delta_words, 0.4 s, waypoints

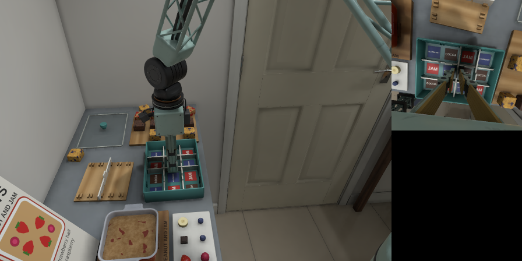R -77 634 672, 0 100 0, -11 0 99, 16. Camera 677, 0 59 81, 100 0 0

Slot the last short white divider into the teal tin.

R left 19 up 48 near 3 ccw 9
